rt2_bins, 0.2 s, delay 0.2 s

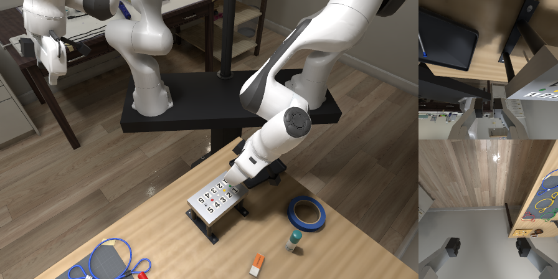R 370 -560 382, 21 -31 -93, 82 57 0, 80. L 529 -34 132, -28 -32 -90, 75 -66 1, 14. Camera 1019 -168 799, -67 5 -74, 7 100 0

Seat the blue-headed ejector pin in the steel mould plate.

0 128 128 128 128 128 128 0 105 147 113 154 97 107 209
